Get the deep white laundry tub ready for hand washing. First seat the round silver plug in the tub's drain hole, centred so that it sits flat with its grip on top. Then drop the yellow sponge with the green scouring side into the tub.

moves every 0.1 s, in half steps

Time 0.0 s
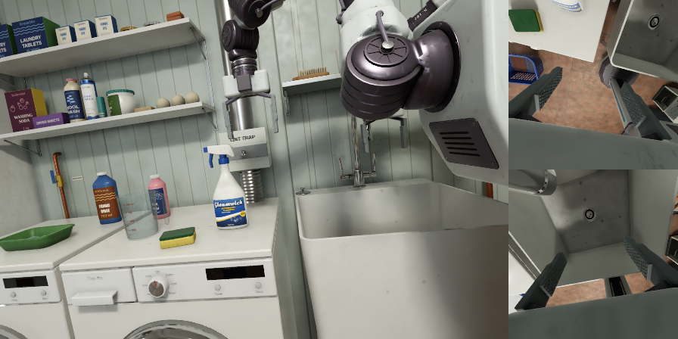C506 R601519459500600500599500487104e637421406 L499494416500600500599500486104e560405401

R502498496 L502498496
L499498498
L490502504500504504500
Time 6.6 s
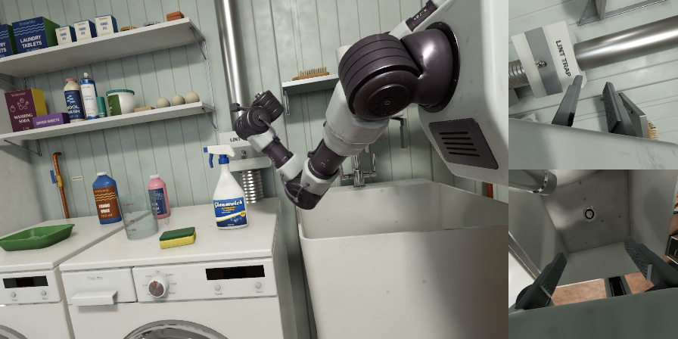C506 R601519459500600500599500487104e637421406 L501474496481497598549413506036e531532425

L568552538469514526500e408504461
L565556537469514526500e408488465
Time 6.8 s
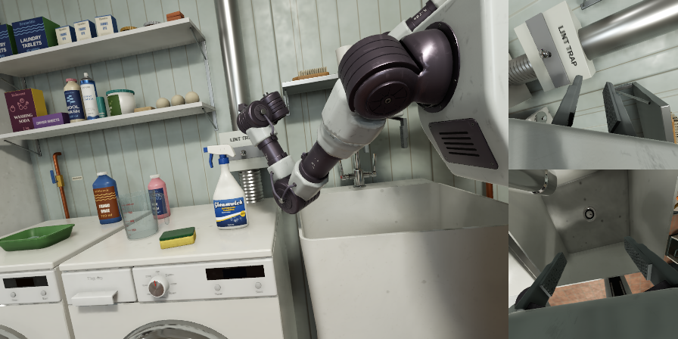C506 R601519459500600500599500487104e637421406 L508479500485506599557419513036e522534421

L564558538468514524500e410472476
L564562538466514525500e417458488
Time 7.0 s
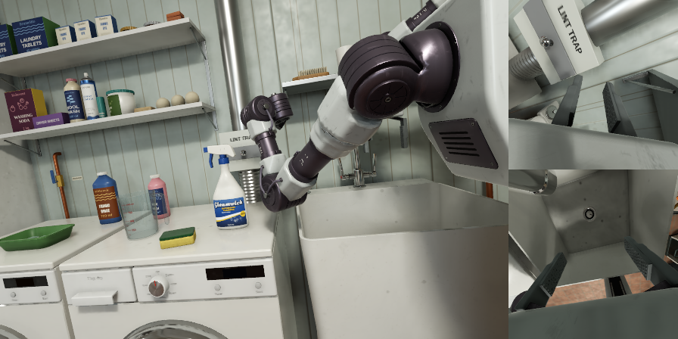C506 R601519459500600500599500487104e637421406 L514486504489516598564426519036e514532418

L561564538466514525500e431446498
L560568536466514525500e448442506
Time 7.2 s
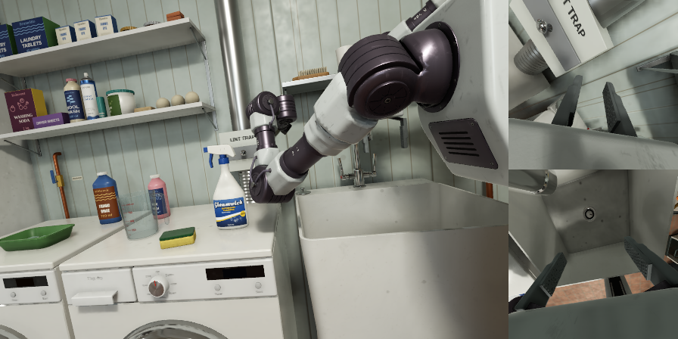C506 R601519459500600500599500487104e637421406 L520493508491526596571434524036e507527418

L558570537467514523500e467442516
L555574536465512524500e482446525
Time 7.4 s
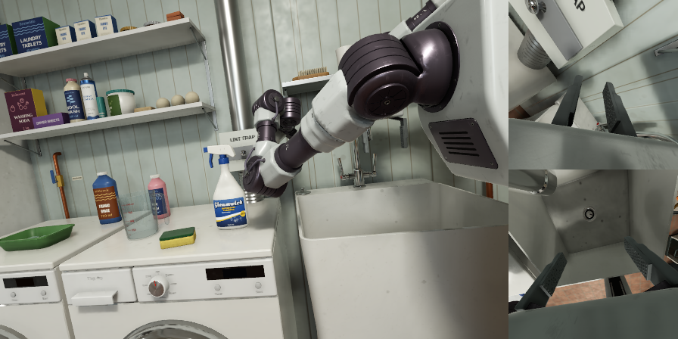C506 R601519459500600500599500487104e637421406 L525501512492536593577443528036e503521419

L554578537465512524500e503450531
L551578537465514524500e508448532
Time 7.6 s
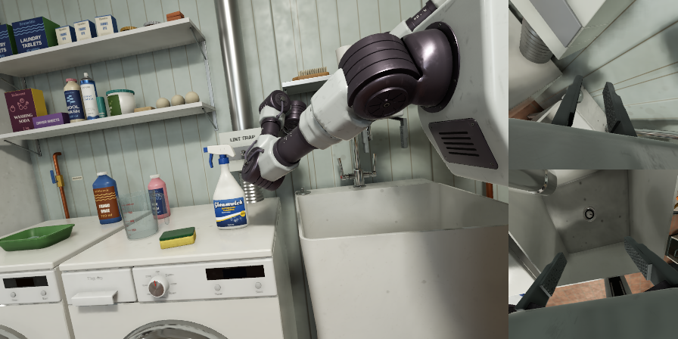C506 R601519459500600500599500487104e637421406 L530509516492546588583453532036e503516422

L550580535464514522500e512444535
L544580534466512521500e517444534
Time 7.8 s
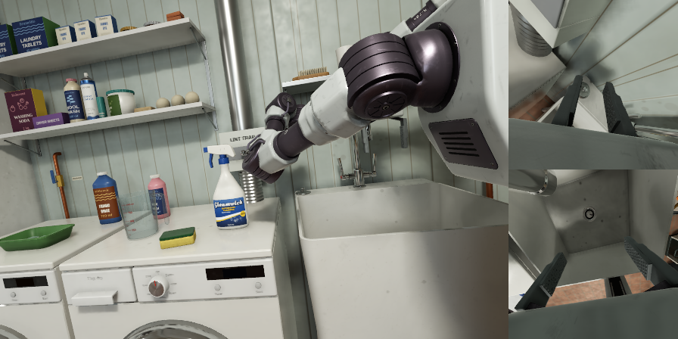C506 R601519459500600500599500487104e637421406 L534516519492553584586461533036e504511425

L543582532466512521500e536456539
L542586533466512521500
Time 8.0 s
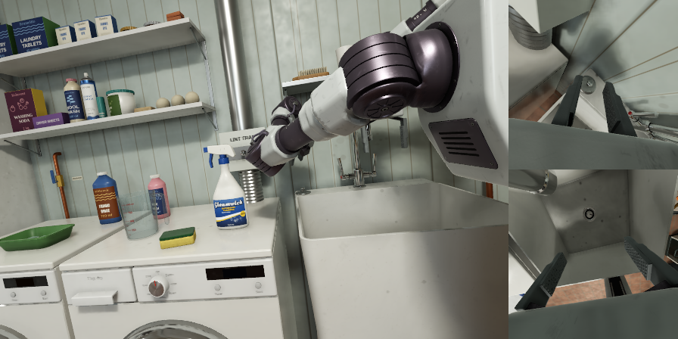C506 R601519459500600500599500487104e637421406 L539527523491564576591474533036e507507428

L539586532465512519500
L538586531465512519500
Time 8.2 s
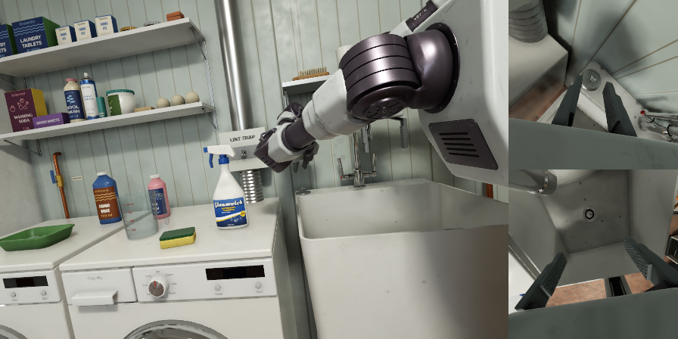C506 R601519459500600500599500487104e637421405 L542537527489573568593484532036e513506432

L534582528467512518500
L528570523473510517500
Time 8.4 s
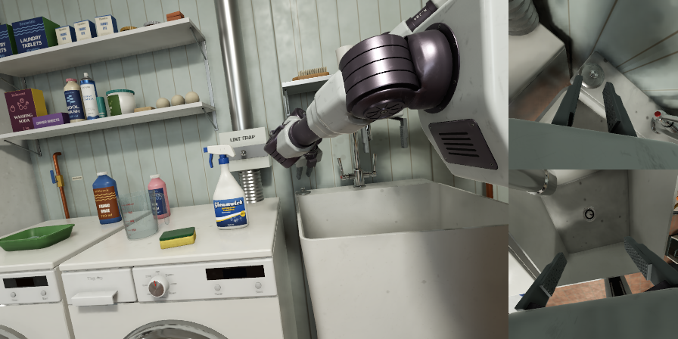C506 R601519459500600500599500487104e637421405 L545546529487579560595494530036e521504436

L520554518480508513500
L512526509490506506500
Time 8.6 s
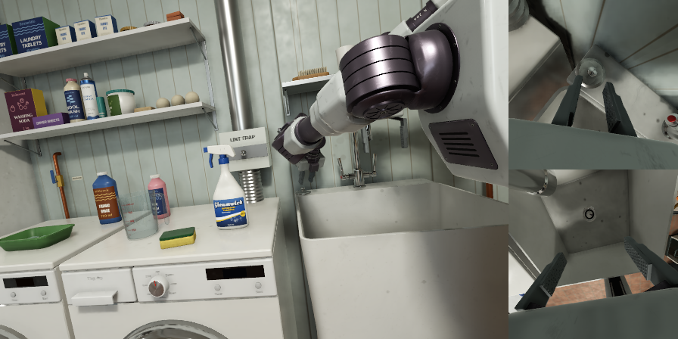C506 R601519459500600500599500487104e637421405 L547551531484583554596499528036e527502438

hold
L500492500500500500500
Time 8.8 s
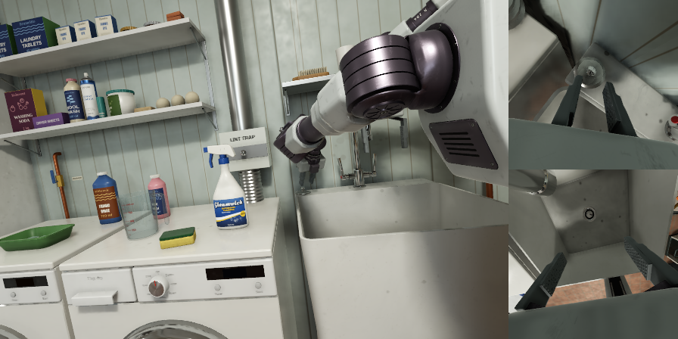C506 R601519459500600500599500487104e637421405 L547552531485583554596500527036e528502439

hold
hold
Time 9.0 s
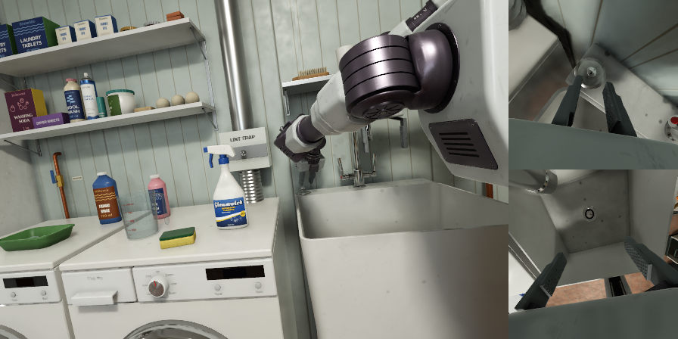C506 R601519459500600500599500487104e637421405 L547551532485583554596500528036e529501439

hold
hold
hold
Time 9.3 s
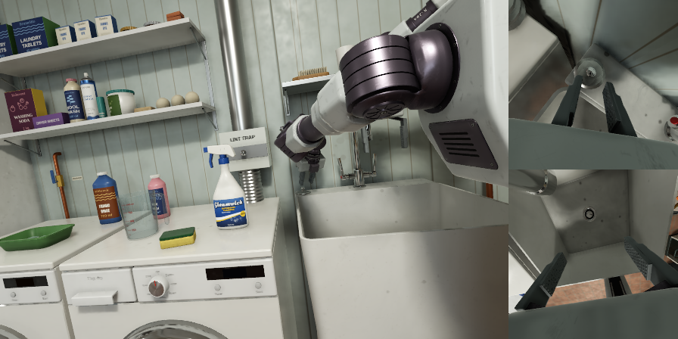C506 R601519459500600500599500487104e637421405 L547551532485583554596500528036e529501439

L501494494
hold
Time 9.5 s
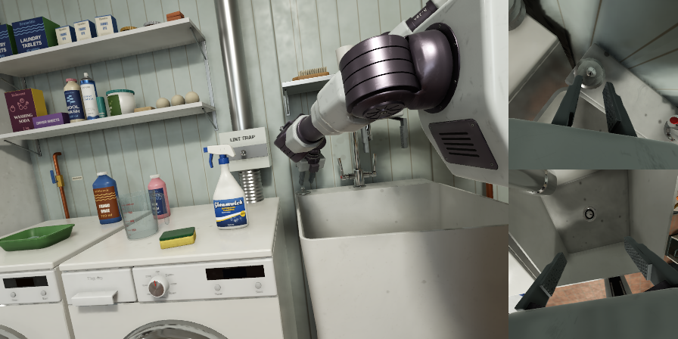C506 R601519459500600500599500487104e637421405 L547551532485583554596500528036e529501439

hold
hold
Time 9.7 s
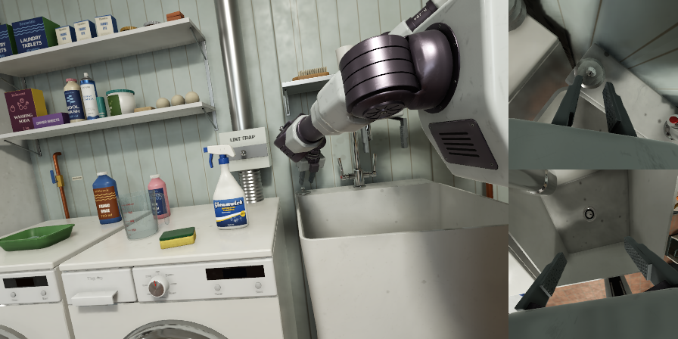C506 R601519459500600500599500487104e637421405 L547551532485583554596500528036e529501439

L495512510
L488526522
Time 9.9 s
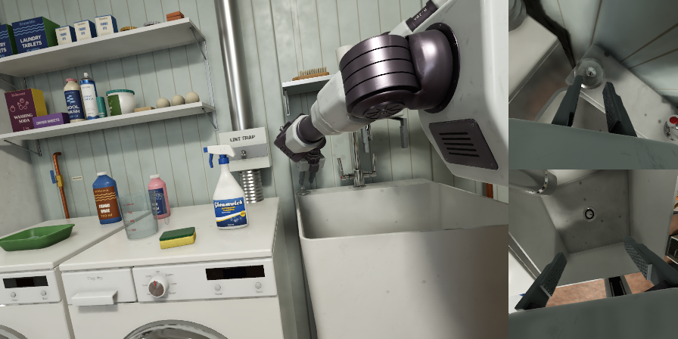C506 R601519459500600500599500487104e637421405 L547552532485583554596500528036e529501439

L485532528
L488528526
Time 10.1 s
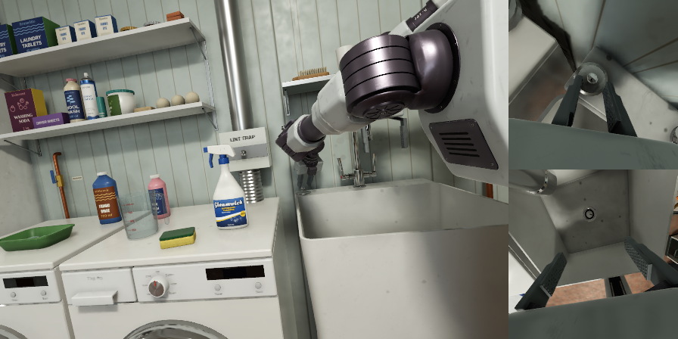C506 R601519459500600500599500487104e637421405 L545555535485583553596500528036e530501439

L493520519
L497512511
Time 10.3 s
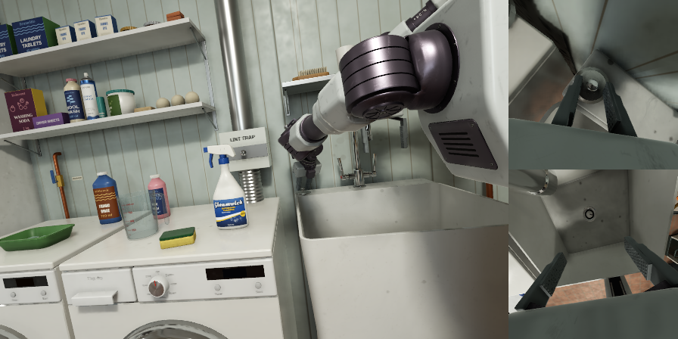C506 R601519459500600500599500487104e637421405 L544558538484583553596500528036e532500440

L499504503
hold
